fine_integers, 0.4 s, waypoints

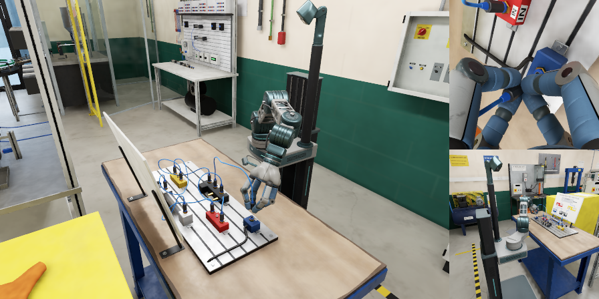R 569 557 102, 52 15 -84, -81 39 -43, 8, tips 0 -17 155, 8 0 151, 0 10 152, -17 0 155. Base. Camera 1052 1200 706, -45 -78 -43, -87 50 -1
56938,55678,10238,-14749,21289,-2438,820,0,-1739,15507,850,0,15126,0,981,15231,-1655,0,15506,0,0,0

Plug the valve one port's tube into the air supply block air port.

56868,55392,8228,-15171,21339,-3359,0,0,579,14100,-1679,0,13205,0,-1719,13131,1808,0,12950,2,0,1
